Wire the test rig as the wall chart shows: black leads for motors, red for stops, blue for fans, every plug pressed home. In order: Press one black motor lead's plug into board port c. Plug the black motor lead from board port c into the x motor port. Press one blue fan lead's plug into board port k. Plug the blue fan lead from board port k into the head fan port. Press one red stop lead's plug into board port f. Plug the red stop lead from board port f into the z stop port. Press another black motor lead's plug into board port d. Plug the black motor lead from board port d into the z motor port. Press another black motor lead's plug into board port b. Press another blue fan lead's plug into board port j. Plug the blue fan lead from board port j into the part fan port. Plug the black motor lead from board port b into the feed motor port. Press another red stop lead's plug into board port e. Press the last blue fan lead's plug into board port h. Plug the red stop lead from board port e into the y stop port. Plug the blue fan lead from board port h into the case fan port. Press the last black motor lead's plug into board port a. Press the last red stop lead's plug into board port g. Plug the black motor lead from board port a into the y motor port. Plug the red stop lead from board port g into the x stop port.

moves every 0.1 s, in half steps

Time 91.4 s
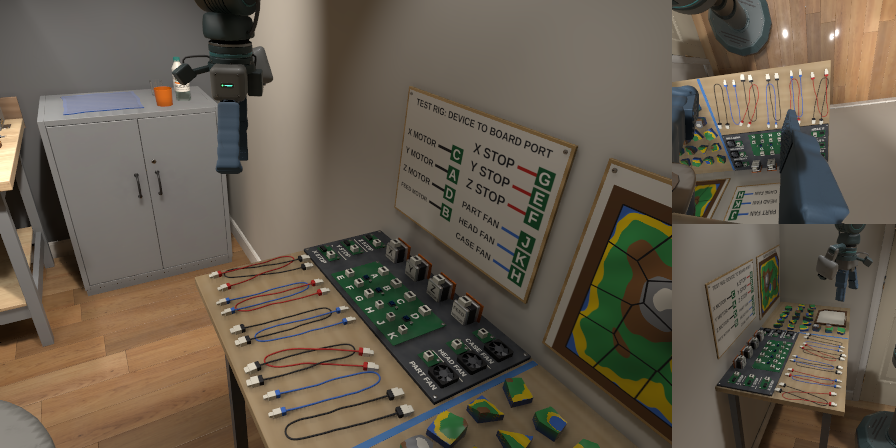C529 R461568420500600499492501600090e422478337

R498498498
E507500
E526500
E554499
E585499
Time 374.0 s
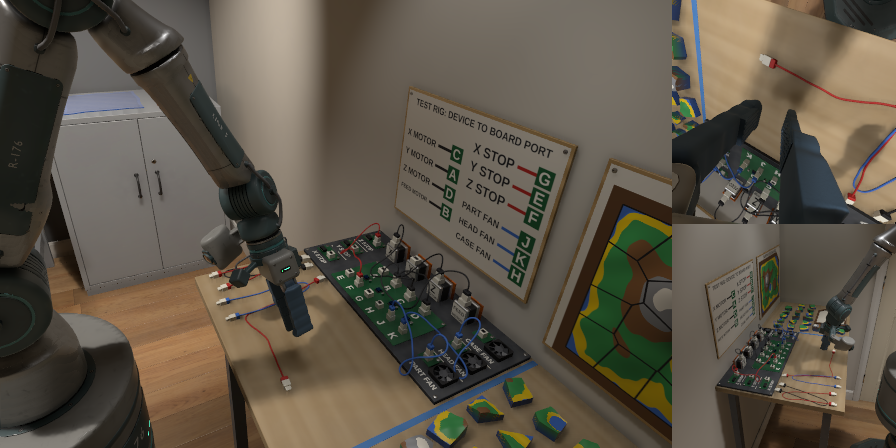C529 R487639400532593483457530585029e422500383

R505492536549546491500
R506492538550546492500
R508492538548548495500
R506494538548548497500
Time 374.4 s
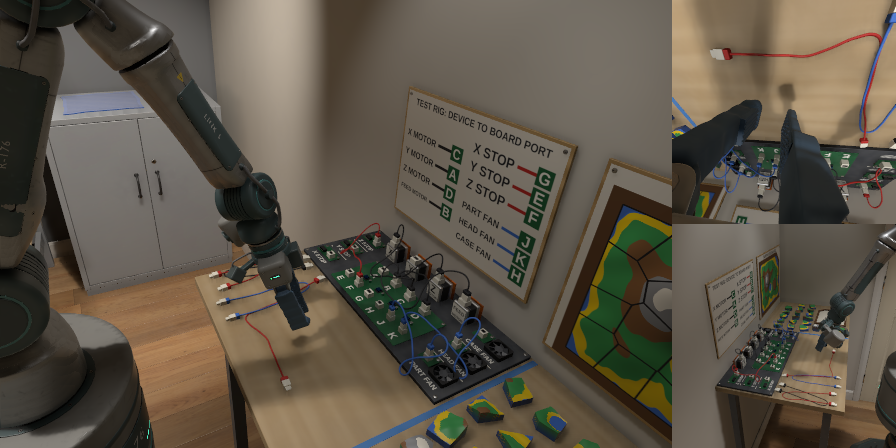C529 R488638409534594504491499600029e420499379

R507494537546546498500
R505494529538538499500
R504496525533530499500
R504496523529528499500
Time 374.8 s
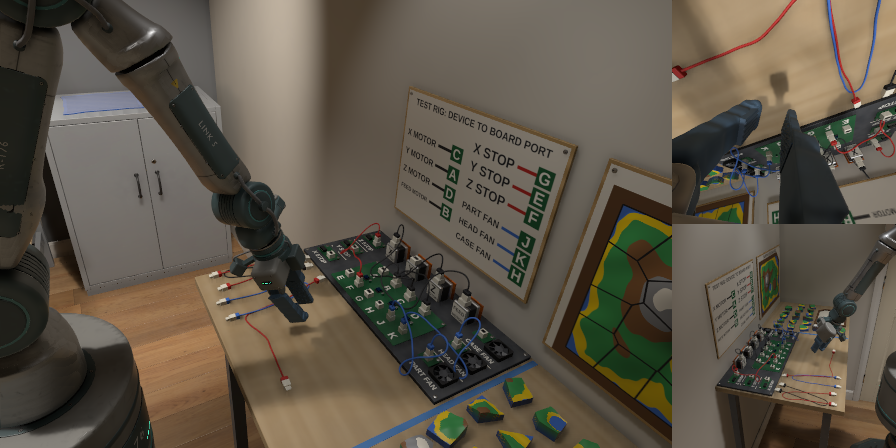C529 R490638414537591518515475596029e420499378

R505496525532530502500
R504496529536534503500
R505498534540536506500
R506498536543542508500
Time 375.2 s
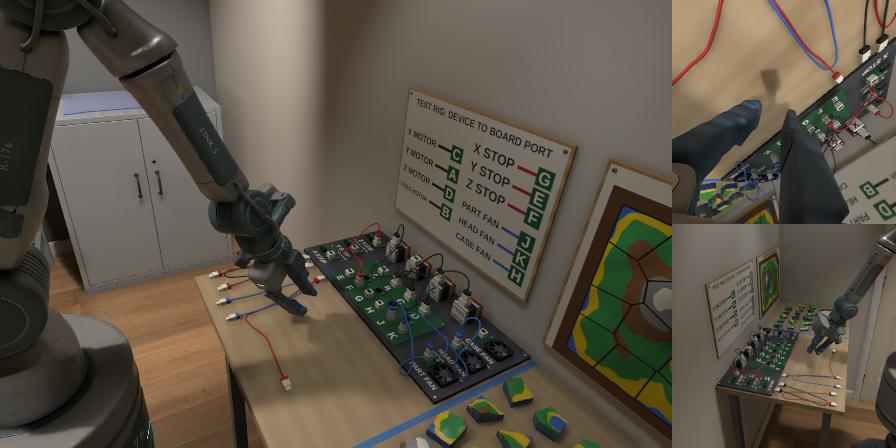C529 R491637422541585532541452577029e422499379

R509498539548546508500
R509496542549546509500
R509498542551544511500
R508500542551544512500
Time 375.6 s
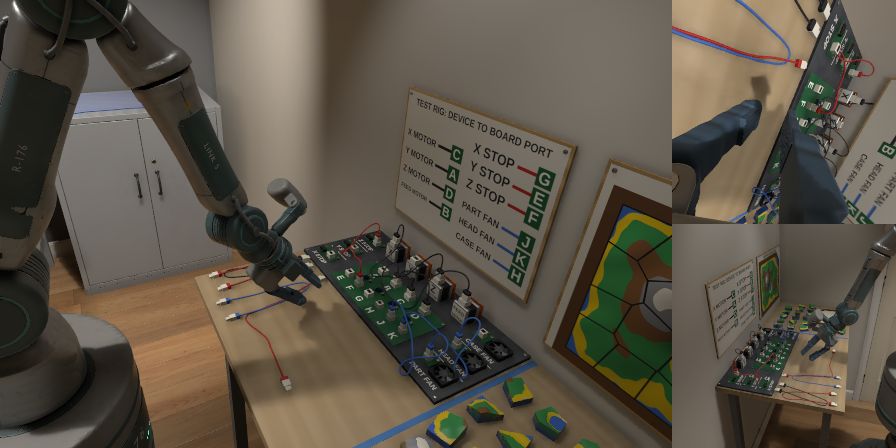C529 R494637430548575545566435539029e427502382

R507500541550544513500
R508500541552542515500
R507502542552542515500
R506504542552540516500
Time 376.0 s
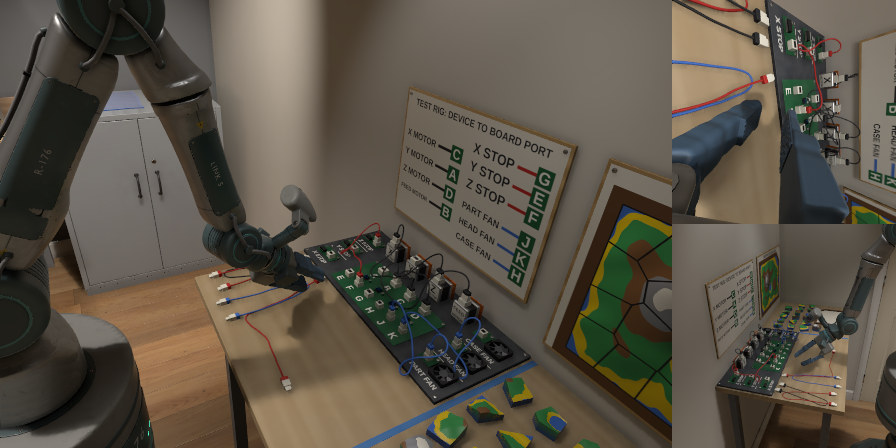C529 R495638438555564553577436498029e434506388

R504504542554540517500
R503506542554538516500
R501508539555536516500
R499510537552534514500
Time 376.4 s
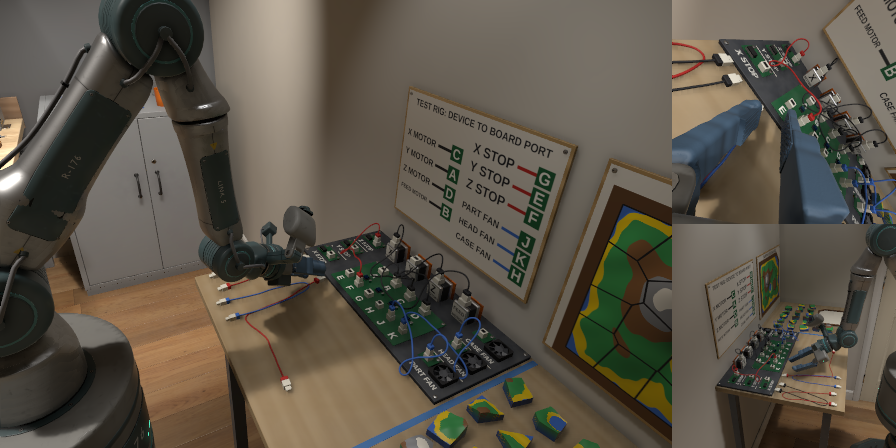C529 R497640448564548559576459450029e441514398

R497510531548530514500
R495510523541524510500
R494510515532516507500
R495514511518510505500
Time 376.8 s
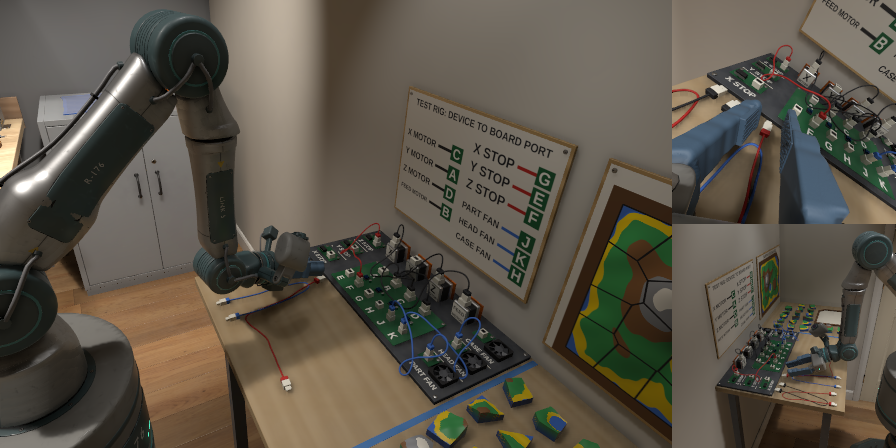C529 R496643453571538560569481430029e445523409

R494516508509504504500
R498512503
R500506500
R500502500
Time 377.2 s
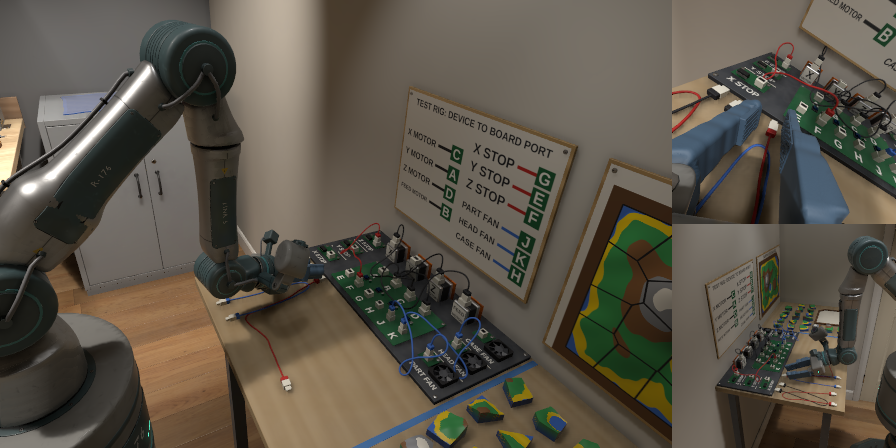C529 R496645454571537560569484429029e447526412

R498500499
hold
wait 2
R498500499500502500490
R501504498497504498500
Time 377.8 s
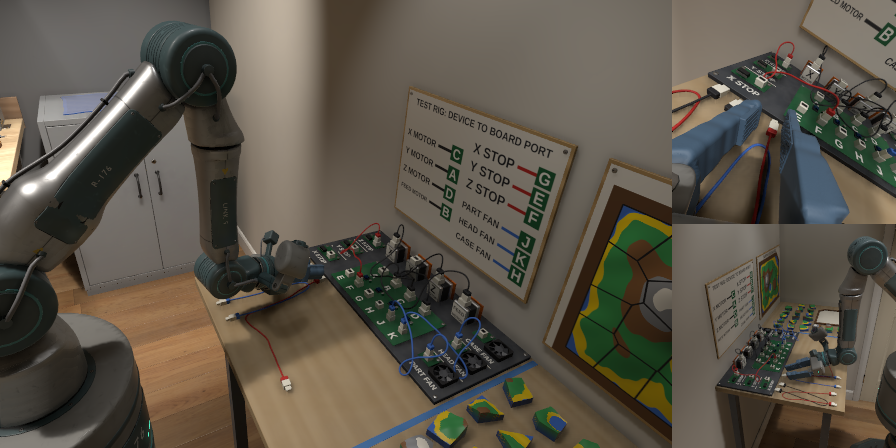C529 R496646454571537560568484429029e447527413

R503506500495506496500
R503506502497506498500
R503508502
R503508502
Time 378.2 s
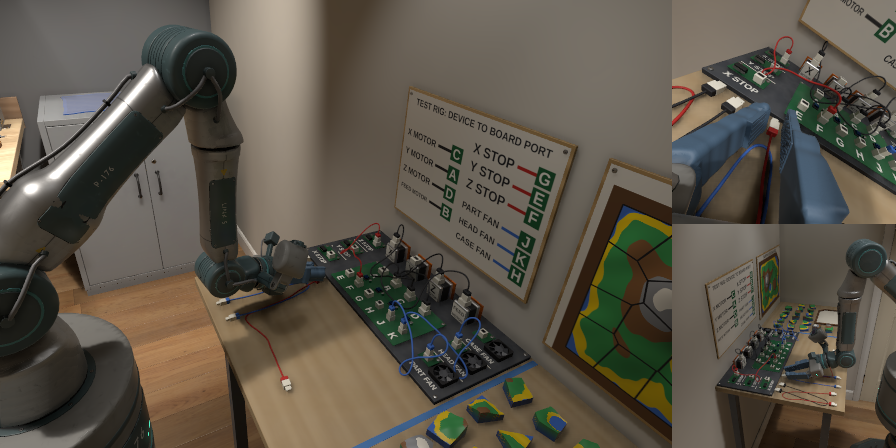C529 R497647455574538556566481427019e446529415

R503506502
R502504501
R502504501
R502504501
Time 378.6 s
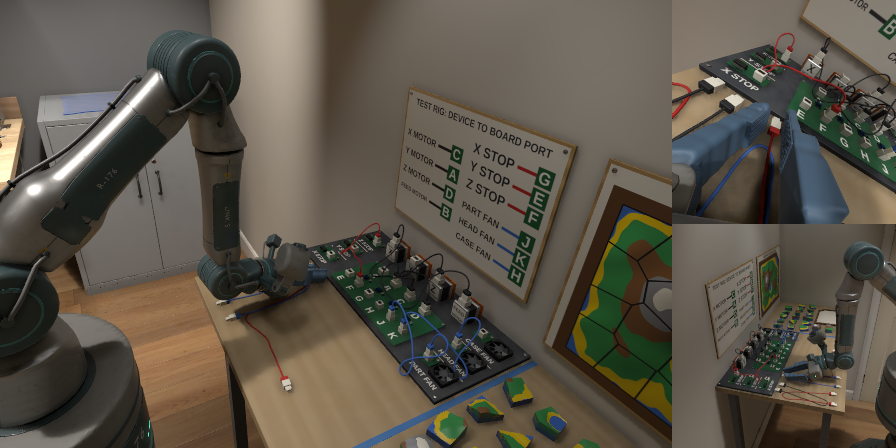C529 R498649455574538556566481427019e447530416

R503504502
R498498499
R499496497
hold
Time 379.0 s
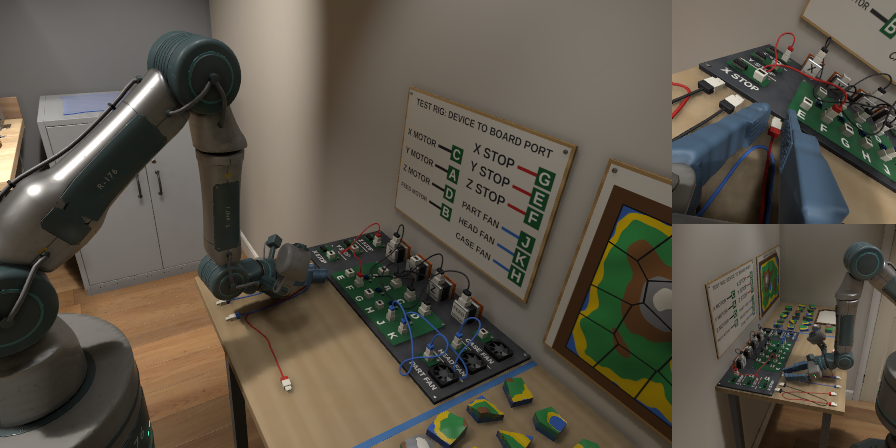C529 R498649455573538556566481427019e448530416

hold
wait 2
R497498498500500500481
hold
hold
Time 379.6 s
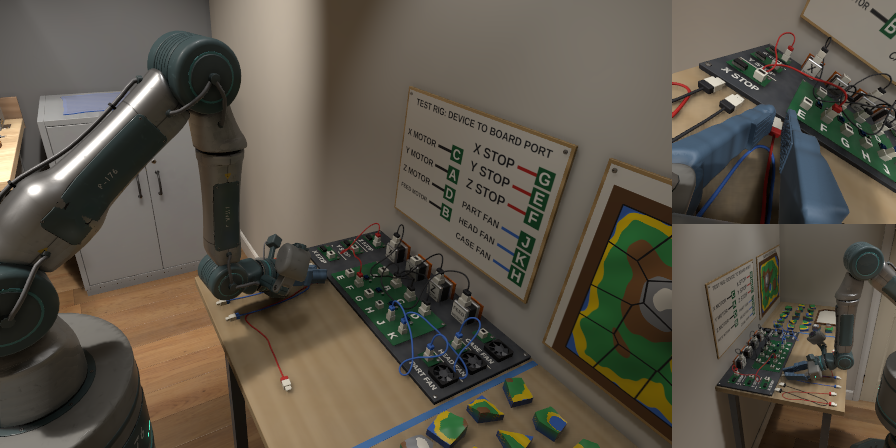C529 R498650455574538556566481427013e447530416

R499498497
hold
hold
R498496499
R497486501501500498500
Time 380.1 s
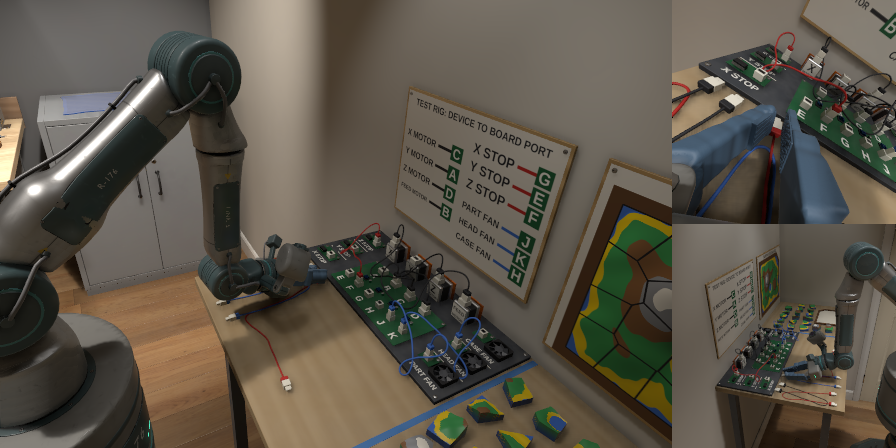C529 R498649455574538556566481427012e448530416

R495472504501498496500
R487454516495492492500
R481440528490486486500
R474432543480480480500
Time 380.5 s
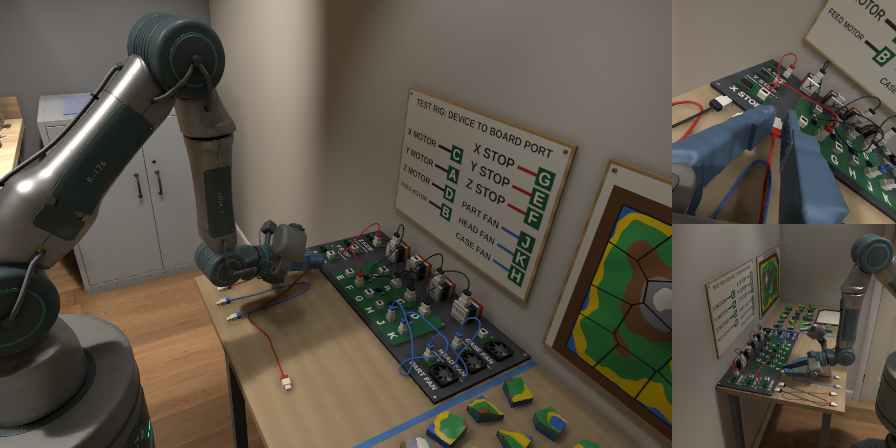C529 R495640460572535559569472433012e442524414

R472432553472474474500
R471436558467472474500
R472444553467472474500
R475452548465472473500
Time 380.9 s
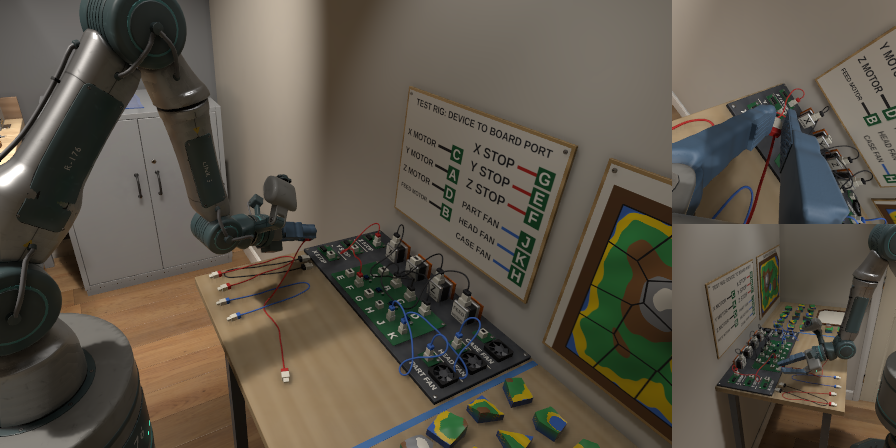C529 R490628471567537564572445457012e431514410

R479458544465472473500
R484464540465472473500
R486470534463474472500
R490474527462474474500
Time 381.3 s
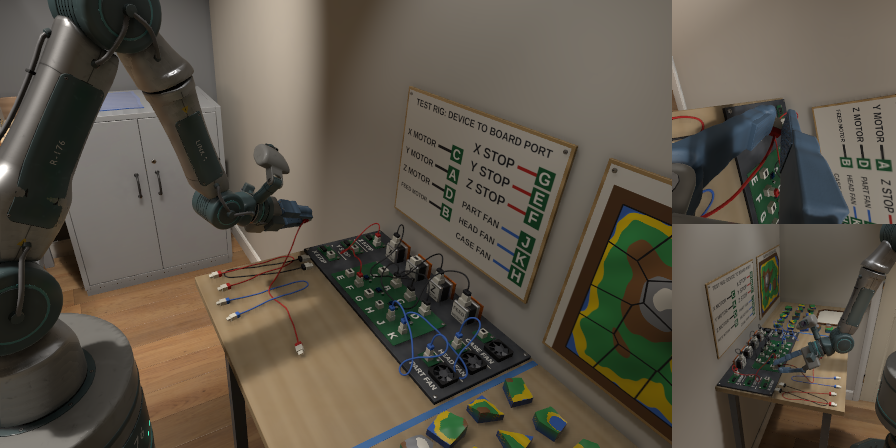C529 R487622480562541566563424487012e424509406

R493478522462474474500
R497480517462474474500
R500486512462474474500
R503490507461474476500
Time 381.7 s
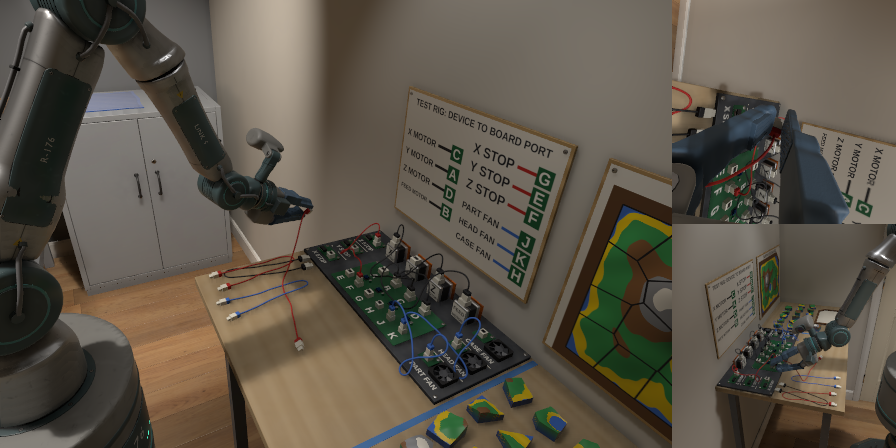C529 R487619483558548565547414521012e421506403

R506494501461476476500
R509496496461476479500
R512496491461474479500
R517498487459472479500
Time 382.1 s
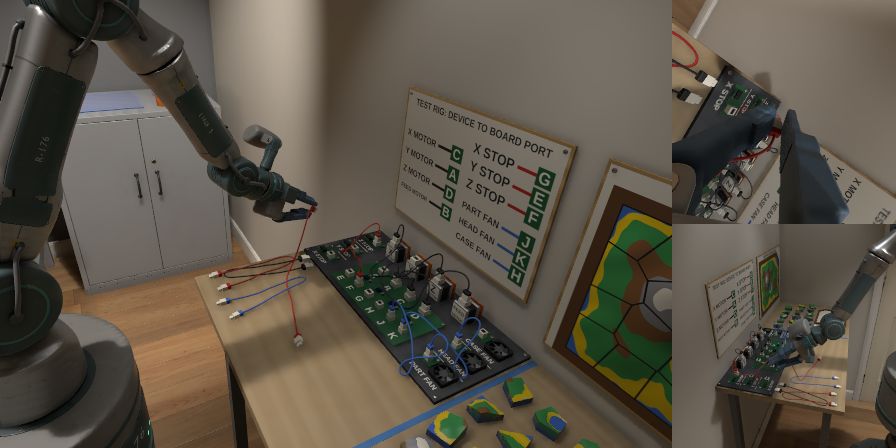C529 R489619483555556561530418548012e420505400

R517504482458472480500
R519506479459472483500
R522508474460472486500
R525510468460470486500
